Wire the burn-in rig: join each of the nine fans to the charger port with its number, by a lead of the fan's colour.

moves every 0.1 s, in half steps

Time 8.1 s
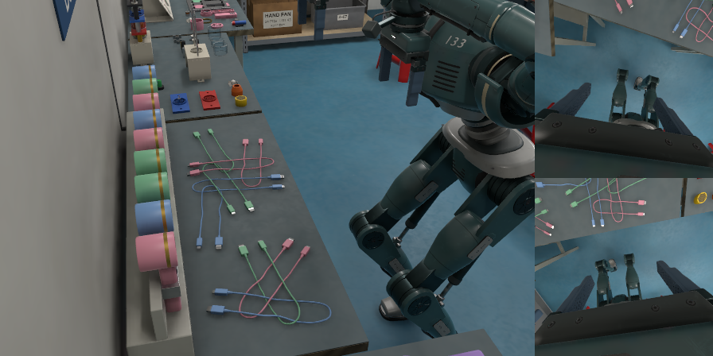C534 R526602563501600499472501596110e548560634 L566609494500600500473500596110e611567436

hold
R502502494496502498500
R508504486492504494500
R517506470481510488500
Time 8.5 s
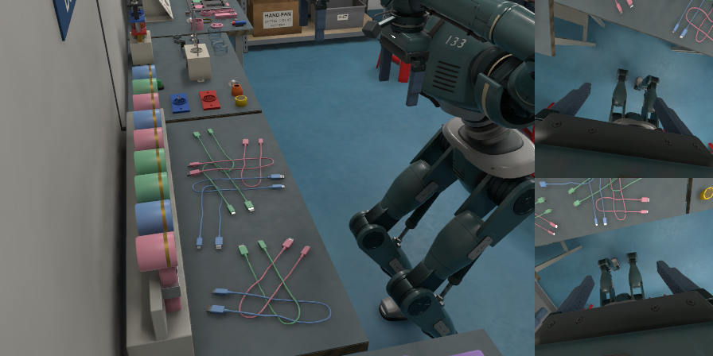C534 R527602561503600495474506597110e547561634 L566609494500600500473500596110e611567436

R525506454473514482500
R536504439462522471500
R546494426454530459500e488528519
R549480418450538449500e488532523
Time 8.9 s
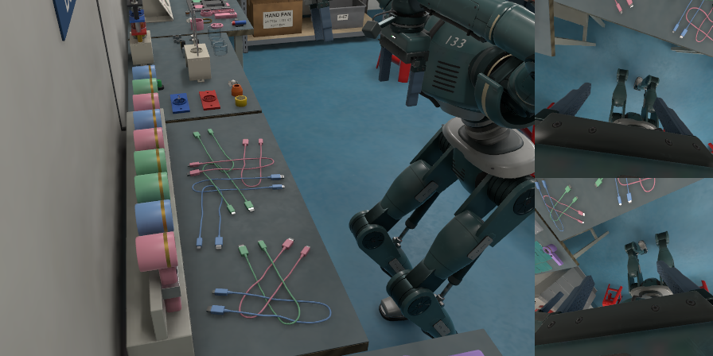C534 R534602548522591465497536593110e545565637 L566609494500600500473500596110e611567436

R549462418447544439500e488536525
R539444425450546432500e489540528
R528430436452548426500e490540529
R515418448457548422500e492542529
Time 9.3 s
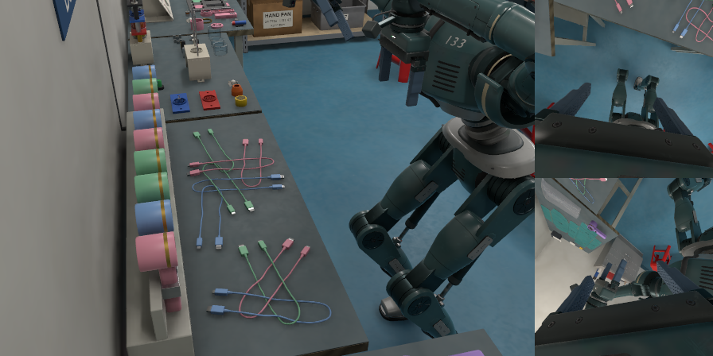C534 R542590533540557428549554569110e542573642 L566609494500600500473500596110e611567436

R499410461461546417500e496542531
R482408475463542411500e497542529 L500502506504498500500
R466410488466540408500 L500502515509496499500
R448414500469538407500 L502502533520490498500
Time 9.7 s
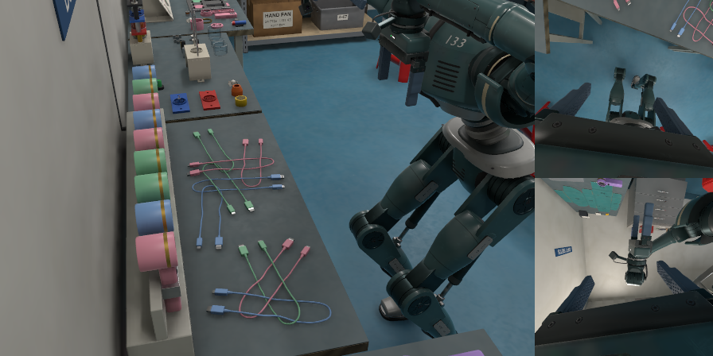C534 R537571528535510407591521537110e542581648 L566609496500600504471496596110e611568435

R435422512470536404500 L505502552533484494500
R421432524471532402500 L505494571546476489500
R409446536471530402500 L506484587558470485500e502524486
R399462545471528402500 L504468595567462478500e507526483
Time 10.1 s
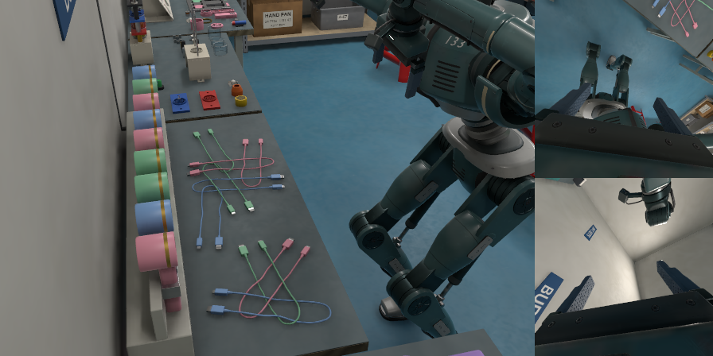C534 R519559534506474403590459516110e543591654 L567607512504592539452467582110e610571433

R396478553471528402500 L504452595572456471500e508530482
R393496560471526402500 L497436585574454463500e508532482
R393516566471524402500 L491422574574452457500e508532482
R397536572469524401500 L483412558573452450500e509534482
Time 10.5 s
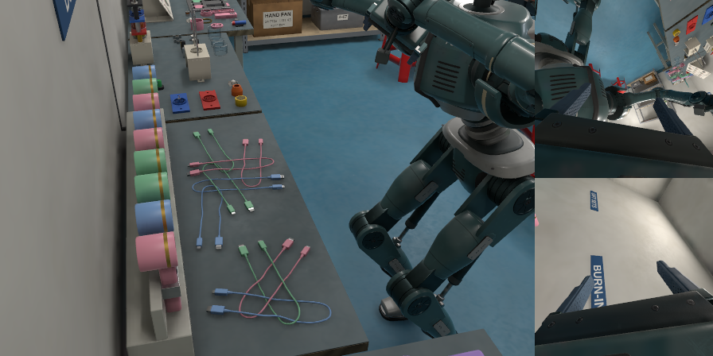C534 R497560547465466413545412517110e544605659 L566594529504559581420453538110e612577430

R403552577469524403500 L474404541572454445500e512534481
R411568580468526405500e515576506 L464402520571456443500e513534484
R421580582468528405500e523548514 L454402501571458438500e513536484
R435594584469528407500 L447408482570460436500e512536486
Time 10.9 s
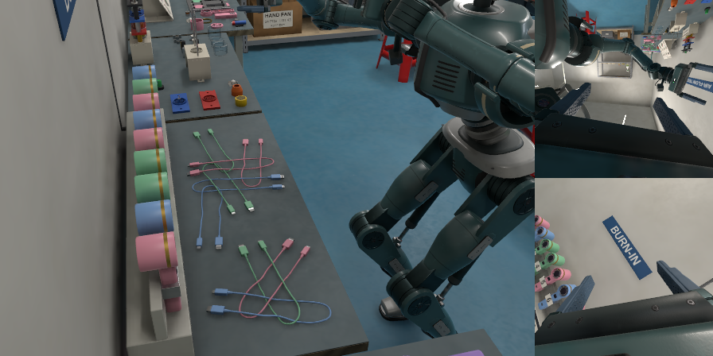C534 R481575564431484429484408536110e547621660 L558574532490513599401486492110e614584426

R449606581468530409500 L438414466569464433500e515536485
R467614581469532412500 L430424450569466431500e514536486
R484620580471536412500 L425436435570466429500
R502624579475538414500 L422454421571468427500
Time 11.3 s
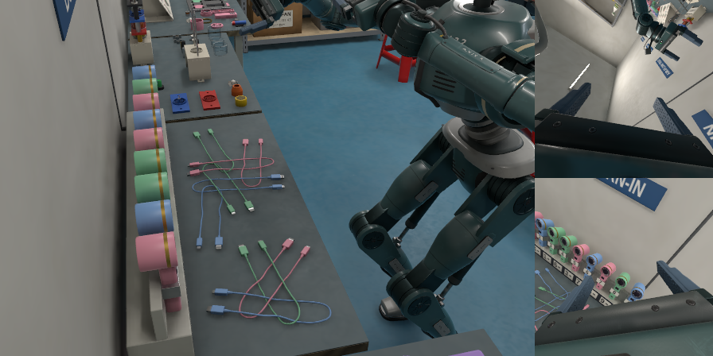C534 R476599581417520448447441562110e554623666 L543559521462476589413543475110e617591423

R520624577478540417500 L421470409571470427500
R532616574482540423500 L424488406567474432500
R542600565486538434500 L434504412558478442500
R547588560490536440500 L442514414555478445500
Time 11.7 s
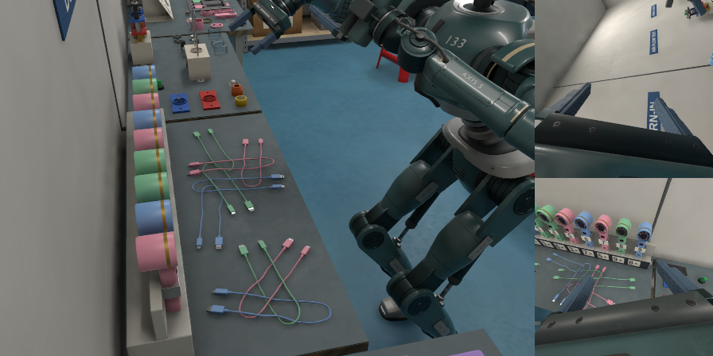C534 R483622596425557467448479582110e561621672 L528557502433465566447585492110e619603421

R556584558491536442500 L442530405560476443500
R564578559495538444500 L440546393567474437500
R563566552498534452500 L446568385572470435500
R555548540501526461500 L458582387572468435500
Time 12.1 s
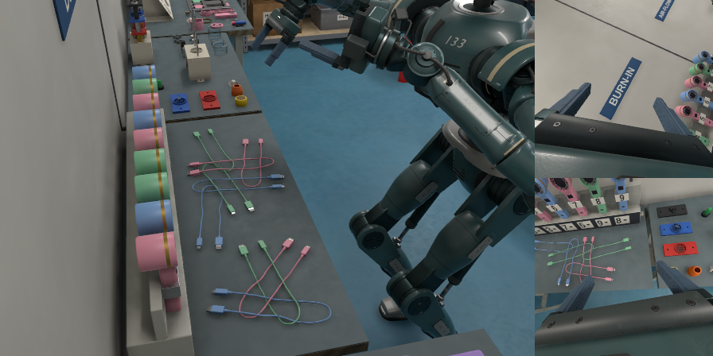C534 R496636607443580481466498594110e567616676 L517569480409476535488594531110e618619422

R537530526502518475500 L471598393572466435500
R522516515502510486500 L483608398572466436500
R510508506501504492500 L499618407569464438500
L515624415566460439500
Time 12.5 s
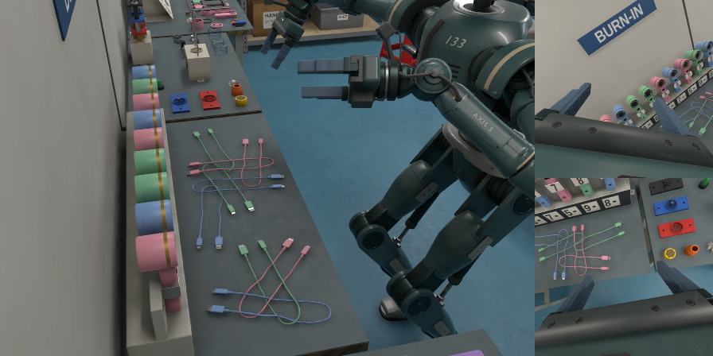C534 R501639610451586486472500596110e568615677 L515592460401510507512566574110e624623421

L533630425563458437500
L548630435560456438500
L566628445557454439500
L577622454553452440500
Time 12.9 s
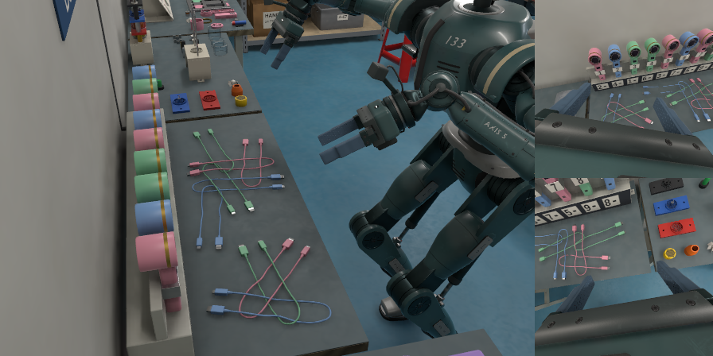C534 R501639610451586486472500596110e568615677 L527618447415552490503524597110e633621421

L585608466545454443500
L586592475537458448500
L576570484526466457500
L563552489521472465500
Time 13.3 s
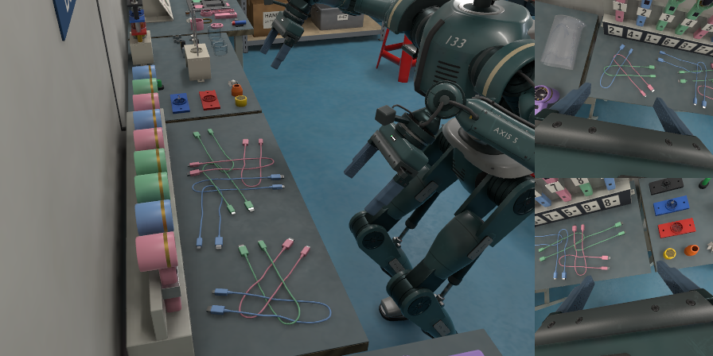C534 R501639610451586486472500596110e568615677 L543636442442580486479503598110e639617420

L543532496514482477500
L525518497508490486500
L512508498
hold
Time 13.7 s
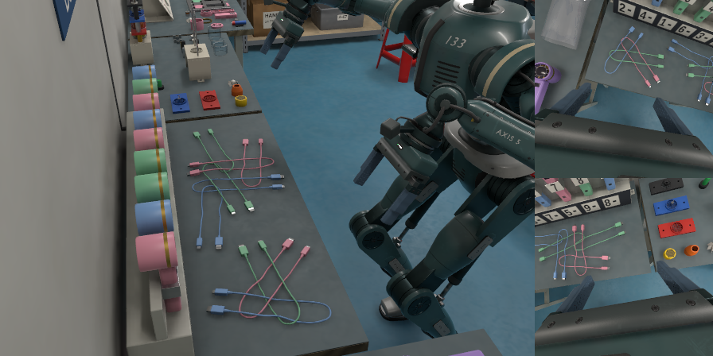C534 R500639610451586486472500596110e568615677 L548639441450586486473500596110e641616420

hold
hold
hold
Le500492500
hold
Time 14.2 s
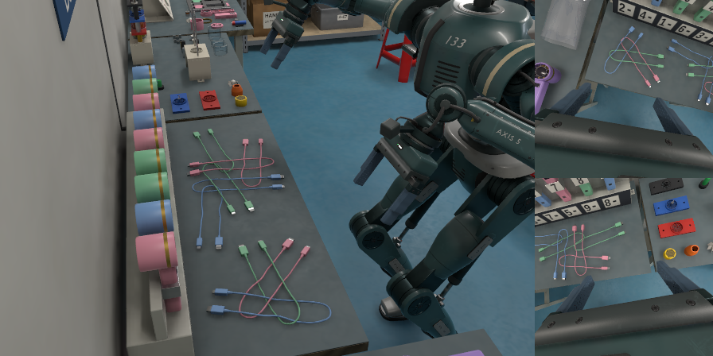C534 R501639610451586486472500596110e568615677 L548639442450586486473500596110e641615420

hold
Le500494500
hold
hold
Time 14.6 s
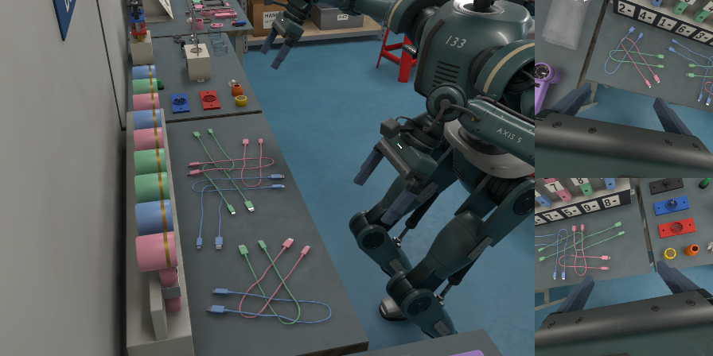C534 R501639610451586486472500596110e568615677 L548639442450586486473500596110e642614420

hold
hold
Re503490503
hold
hold
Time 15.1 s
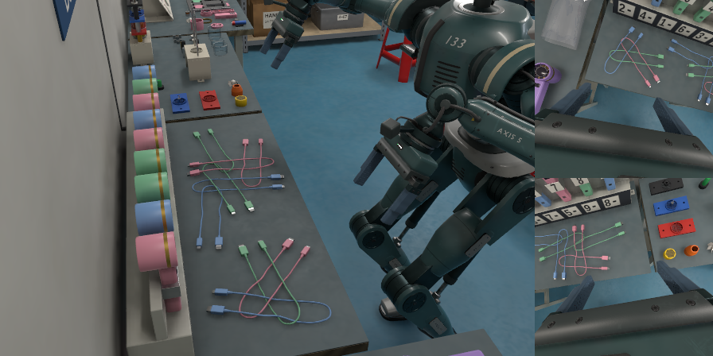C534 R501639610451586486472500596110e568614677 L548639442450586486473500596110e642614420

hold
hold
B506502499
B518507496
B534513493
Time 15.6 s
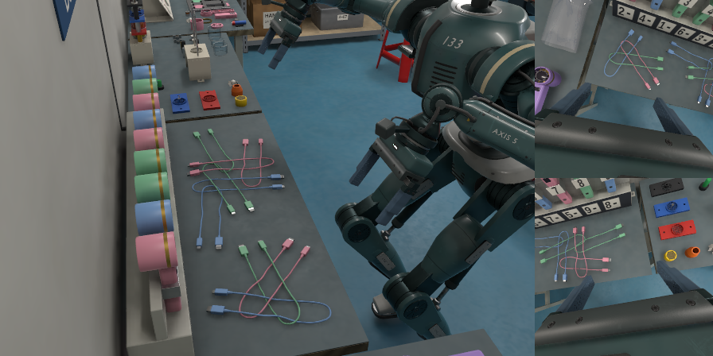C534 R497639608450586486473500596110e566614676 L544639440450585486474500597110e639614418

B546518490
B553521489
B553522488
B549519489
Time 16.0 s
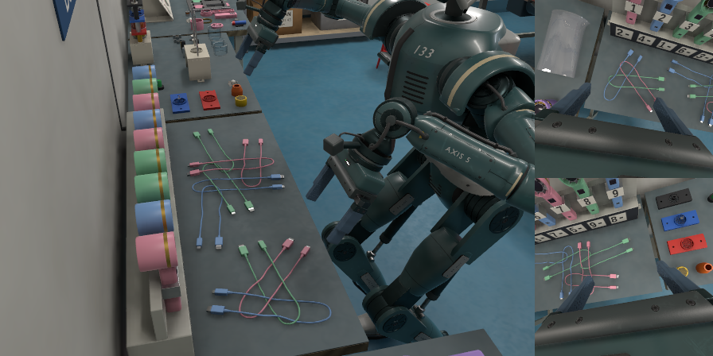C534 R480640598450586488476500597110e553614664 L521640428450586488477500597110e617614405

B539515492
B525510495
B510504498
hold
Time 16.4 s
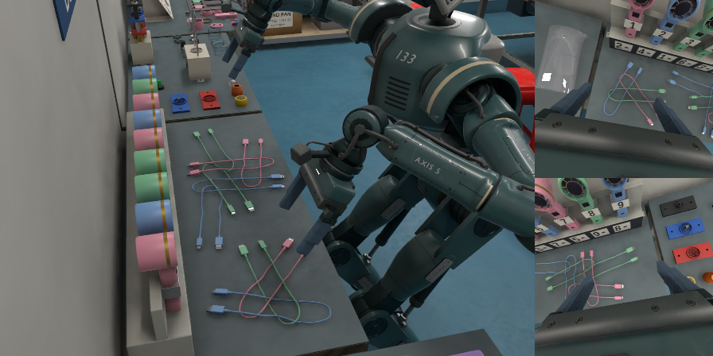C534 R473639594450586489477500597110e544614658 L512640423450586489478500598110e604614397

hold
hold
hold
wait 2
E494504
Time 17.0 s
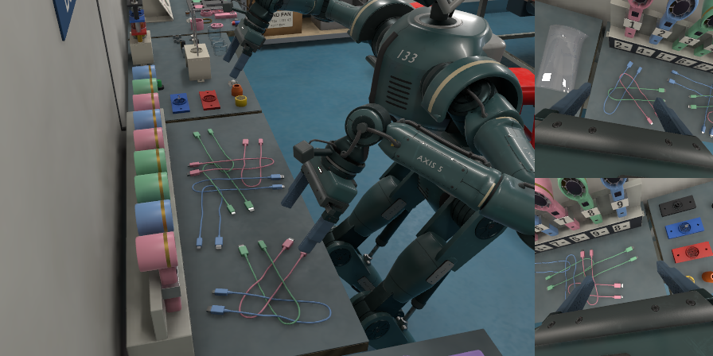C534 R473639594450586488477500597110e545614658 L512639424450586489478500598110e605614398

E481512
E471517
E474515
hold
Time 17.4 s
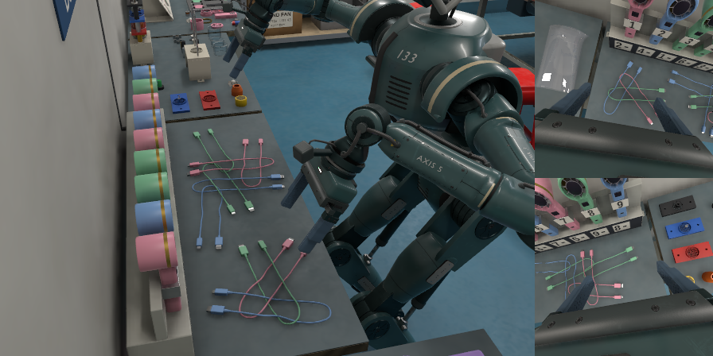C534 R473639594450586488477500597110e545614658 L512639424450586489478500598110e605614398

hold
hold
hold
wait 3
B499504500
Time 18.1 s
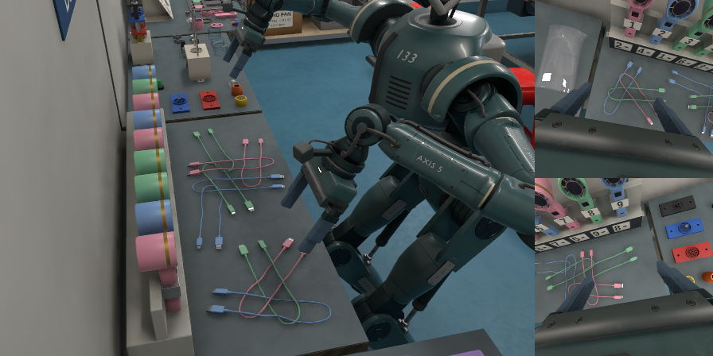C534 R473639594450586488477500597110e545614658 L512639424450586489478500598110e605614398

B499511500
B500520500
B501527500
B500530500
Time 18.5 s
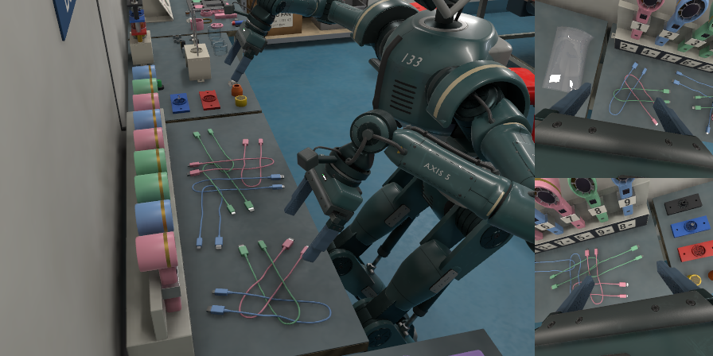C534 R475639588450586488477500597110e546614651 L514639417450586489478500598110e606614391

B500530500
B500528500
B500523500
B500515500
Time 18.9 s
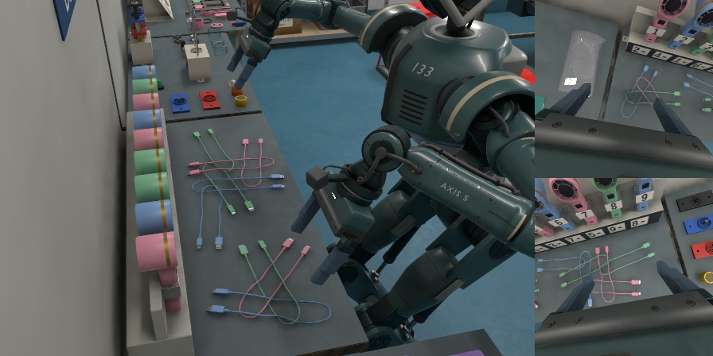C534 R478639576450586489477500597110e549614640 L517640405450586489478500598110e609614379

hold
hold
R498504502500500500460 B500500500
R491512494500502500460
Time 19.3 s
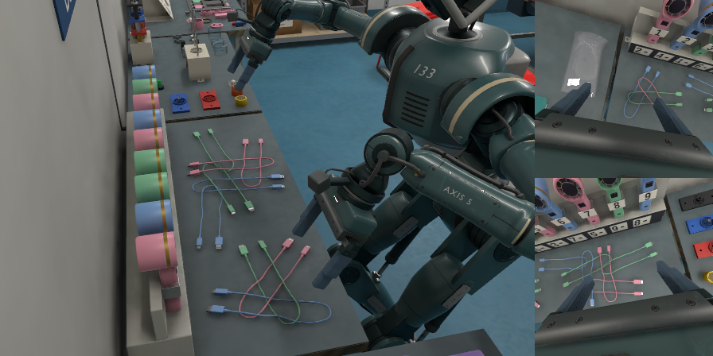C534 R478640575450586488477500597106e549614638 L517639404450586489478500598110e609614378

R483526484500502498460
R470544477501504496460
R462558471501504496460
R455568465501506496460
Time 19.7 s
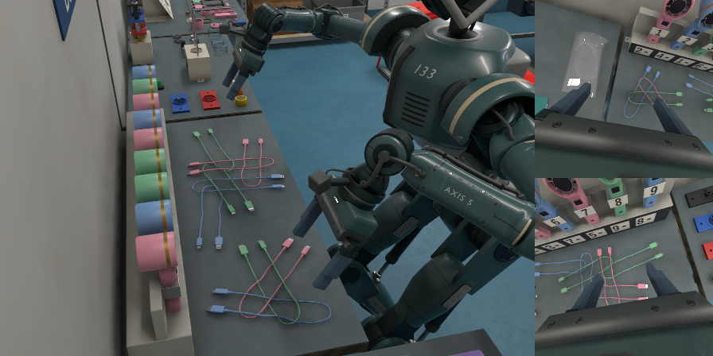C534 R472648570451587490480500598070e542621634 L517639404450586489478500598110e609614378

R451574462501506494460
R449576462501506494464
R450574460501506494500
R450574460501508496500
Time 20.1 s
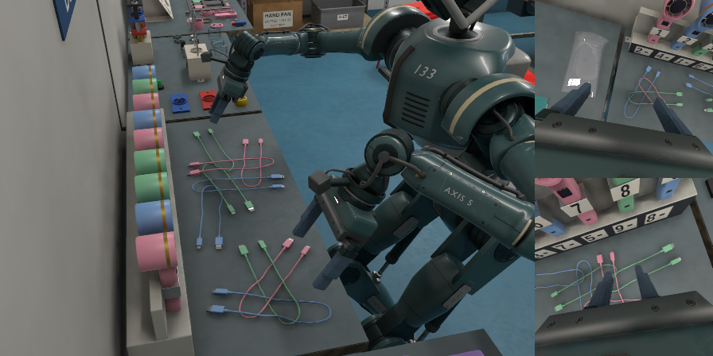C534 R462663562455589493484499599034e532632624 L517639404450586489478500598110e609614378

R449572462501508496500
R453568463501506496500
R457558465
R467544474498502498500
